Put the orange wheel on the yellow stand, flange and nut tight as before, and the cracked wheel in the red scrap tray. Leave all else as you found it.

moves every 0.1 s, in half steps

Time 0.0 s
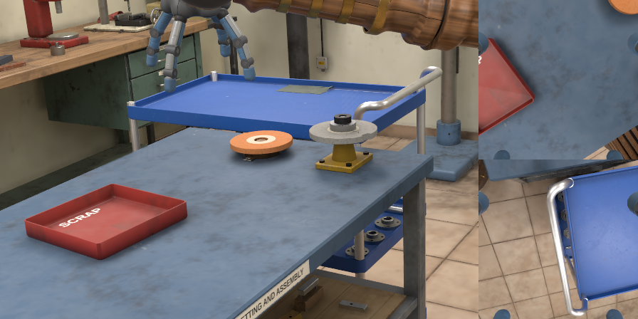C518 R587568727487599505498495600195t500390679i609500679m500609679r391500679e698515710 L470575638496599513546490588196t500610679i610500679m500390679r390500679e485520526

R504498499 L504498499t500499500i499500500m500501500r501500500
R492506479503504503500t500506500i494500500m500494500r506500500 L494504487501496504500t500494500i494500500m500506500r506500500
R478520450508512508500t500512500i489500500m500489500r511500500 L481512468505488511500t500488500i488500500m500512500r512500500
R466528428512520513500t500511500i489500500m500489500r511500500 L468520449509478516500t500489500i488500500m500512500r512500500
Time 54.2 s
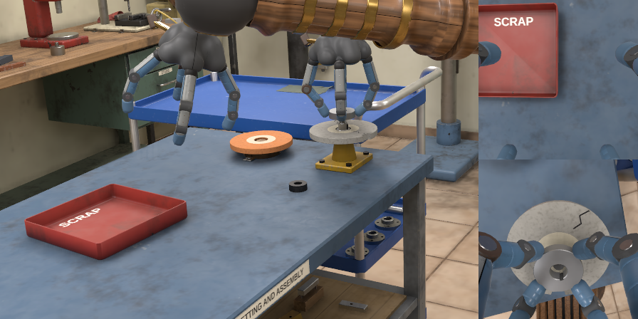C518 R544611676500600500599500486052t500464678i536499678m501536678r465500678e645538704 L462593618470594517494480598170t500595679i595500679m500406679r405500679e488525501

R516458566503504503500e530480511 L593512562509502495500
R520470590506508507500e537488515 L592512564509502495500
R522478596508510508500e542492516 L592514564507502494500
R522480596511512510500e543494515 L591514562505502495500
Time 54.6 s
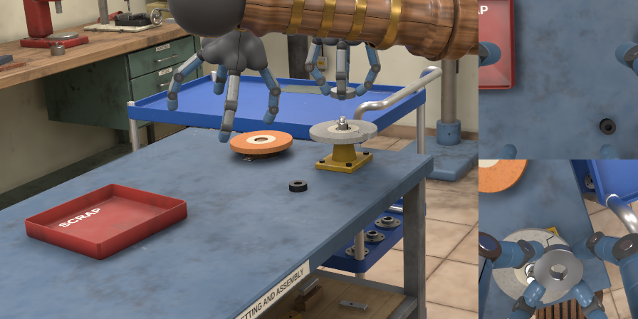C518 R547604693496600505598505481052t500464678i536499678m501536678r465500678e654534707 L482597632474594523494475597170t500595679i595500679m500406679r405500679e485527513

R521480594511512511500e543490513 L591512562505502495500
R522480591511512511500e545492513 L591512562507502494500
R521480594512512513500i484501493m498483493r517500493e540496512 L591512561506502492500
R521482592512514513500e538500510 L589514561504504493500
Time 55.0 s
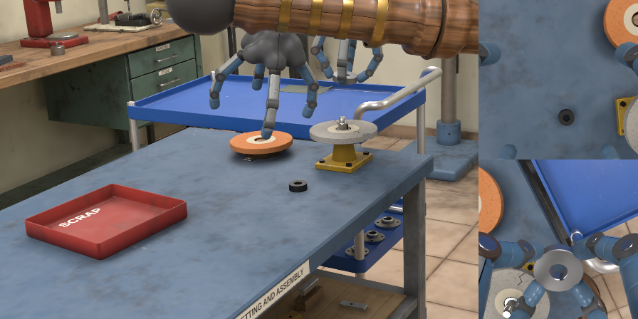C518 R551601715488598513595515473052t500464678i536499678m500536678r465500678e664532710 L502600646478594527494471596170t500595679i595500679m500406679r405500679e483529529

R521482594512514513500e536500509 L591514562504504493500
R521480594512512513500e538502509 L592512564497502490500
R523480593510512514500e533502508 L590510565488500487500
R523482593510510514500 L588512565479500485500
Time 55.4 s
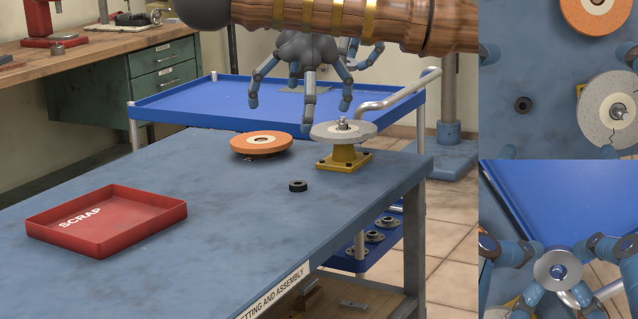C518 R555597736480595522590527465052t500464678i536500678m500536678r464500678e673532712 L522603660485596524493475597170t500595679i595500679m500406679r405500679e483530551

R521482594509510512500 L588514565474500482500
R518482584507508511500 L586520566472502481500
R516484574506506509500 L580530559473502483500
R511488542503504505500e504504501 L555552537483500490500
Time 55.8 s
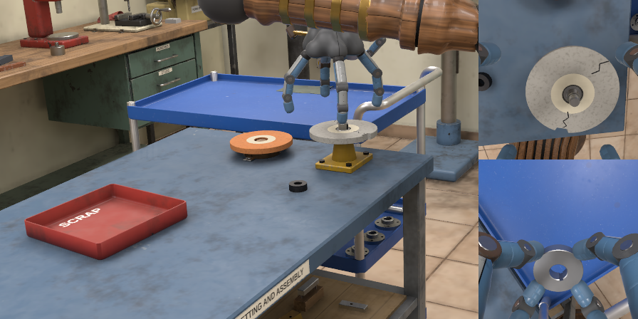C518 R559594755475593528585535461052t500464678i536500678m500536678r464500678e679534713 L541608673499600503492497600170t500595679i595500679m500406679r405500679e491534580

Re496498499 L527572516493500496500t500495500i498500500m500503500r502500500
L506564500t500493500i496500500m500506500r504500500
L499544496i496500500r504500500
L499522496t500498500i495500500m500505500r505500500
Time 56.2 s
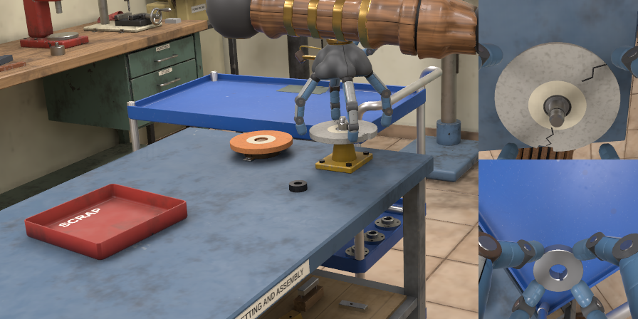C518 R559593757474592529585536461052t500464678i536500678m500536678r464500678e680533713 L544622675500600499492501600159t500589679i592500679m500410679r408500679e493541585

Li495500500r505500500
Lt500499500
Lt500496500i495500500m500504500r505500500
Lt500491500i490500500m500509500r510500500
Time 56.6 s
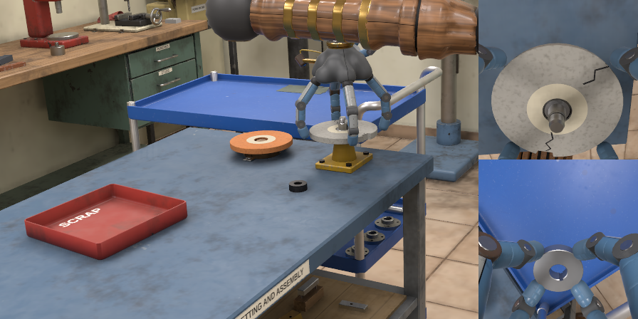C518 R559594757474592529585536461052t500464678i536500678m500536678r464500678e680533713 L545623675500600499492501600156t500588679i588500679m500413679r412500679e493542585

Lt500490500i489500500m500511500r511500500
Lt500492500i501500500m500506500r505500500
Lt500499500i493500500m500508500r506500500
R501496498 Lt500489500i477500499m500523499r522500499
Lt500478499i460500496m500538496r537500496
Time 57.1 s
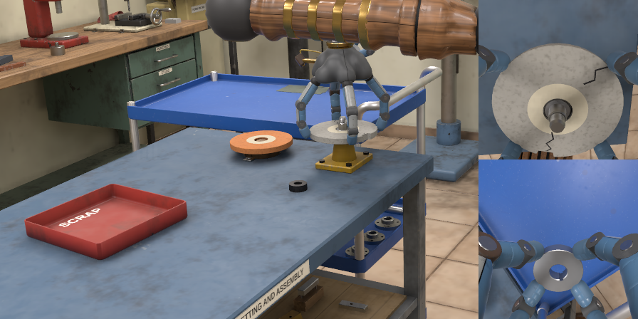C518 R559594757474592529585536461052t500464678i536500678m500536678r464500678e680533713 L544623675500600500492500600144t500583679i583500679m500419678r420500679e493542585

Lt500473498i457500494m500542494r541500494
hold
Rm500483493r517501493 Li458499495
Lm501541494
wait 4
R501496496
hold
hold
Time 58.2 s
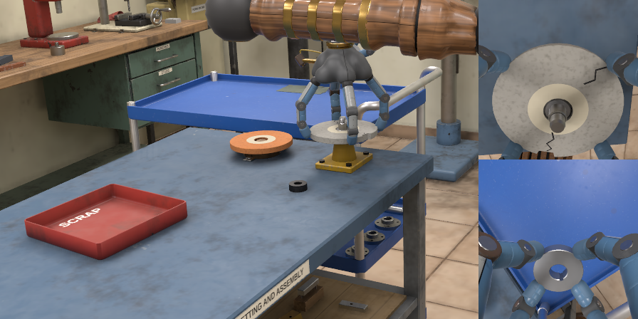C518 R559594757474592529585536461052t500464678i536500678m500536678r464500678e680533713 L544623675500600500492500600142t500582679i582500679m500420678r420501679e493542585

hold
L502484499
L502466499
R501496498 L502440499
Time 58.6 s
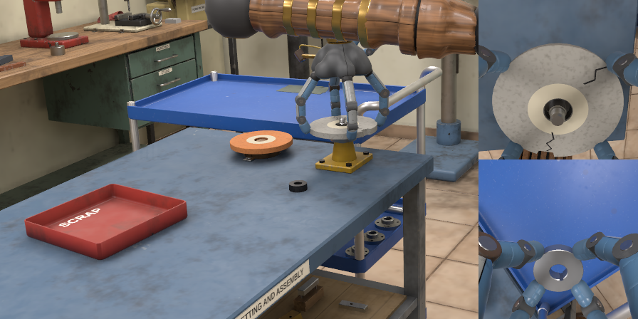C518 R559594757474592529585536461052t500464678i536500678m500536678r464500678e680533713 L544619675500600500492500600142t500582679i582500679m500420678r420501679e493540585

L497426495502500501500i458501495m502541494
L466436474509500504500
L429462453517500508500
L408484442524500512500
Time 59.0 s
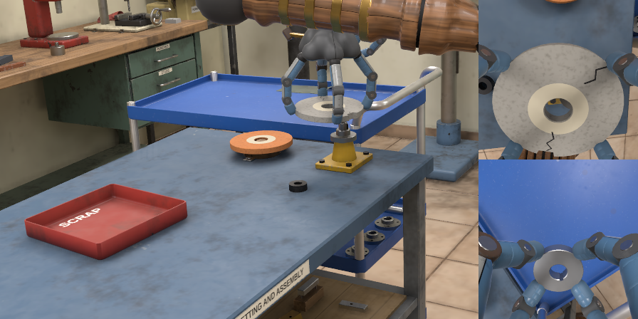C518 R559594757474592529585536461052t500464678i536500678m500536678r464500678e680533713 L534608670496600509492491599142t500582679i582501679m500421679r421501679e489533574

L405498439527500517500
L407504438528498519500
L409504439524498520500
L408502442513500517500
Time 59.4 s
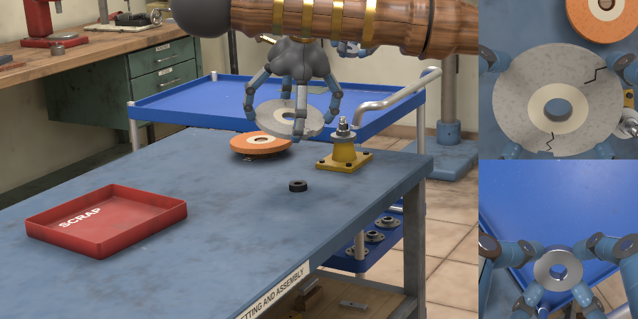C518 R559594757474592529585536461052t500464678i536500678m500536678r464500678e679533713 L512609657482594528494471595142t500582679i582501679m500420679r421500679e482533546

L406502442503500512500
L404502443498498507500
L406502442495498505500
L406502444494498508500
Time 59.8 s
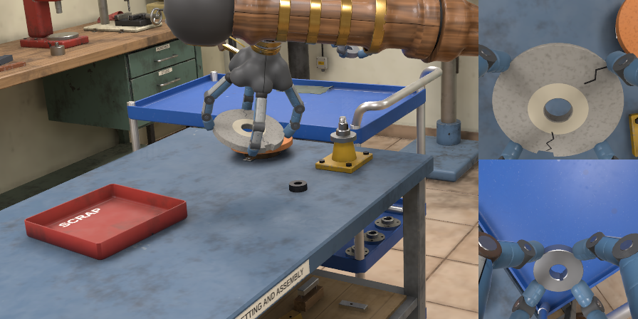C518 R559594757474592529585536461052t500464678i536500678m500536678r464500678e679533713 L493611647478594527495472596142t500582679i582501679m500420679r421501679e482533528

L408502444494498508500
L406500444496498507500
L406500442495498505500
L406500442495498505500
